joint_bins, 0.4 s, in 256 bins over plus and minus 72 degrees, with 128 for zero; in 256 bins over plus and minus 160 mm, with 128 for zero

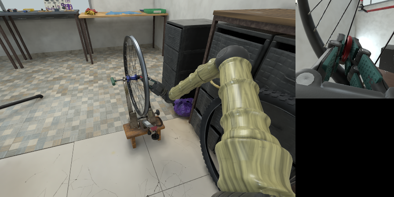R joints 116 50 12 85 -93 100 146, 811 -462 618, 44 64 63, -7 72 -69, 12. Torso joints 176. Base. Head -33 36. Camera 124 -48 1040, 68 -44 -59, -54 -84 0

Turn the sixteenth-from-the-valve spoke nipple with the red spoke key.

128 128 128 128 128 128 128 14 128 128 128 128 128 128
